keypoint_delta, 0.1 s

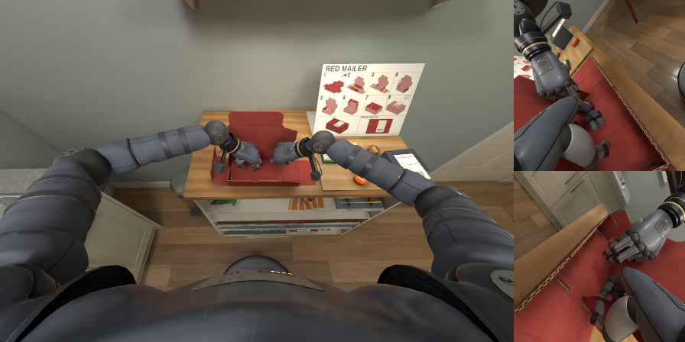R 97 582 417, 0 93 37, -100 0 0, 0, tips 20 42 104, 19 56 108, 6 45 63, -10 43 56, -22 42 51. L -39 568 386, -12 98 17, -99 -12 0, 25, tips 16 -30 123, 23 -71 125, 6 -69 124, -10 -40 64, -21 -39 58. Base. Head 0 57. Camera 1495, 0 84 54, 100 0 0

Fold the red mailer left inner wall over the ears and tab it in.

R500506501500500498500500498t501519490i506477480m500500500r500500500l500500500 L496457501486499497514502495t500511502i501497500m500495502r500500502l500500502 B500500500
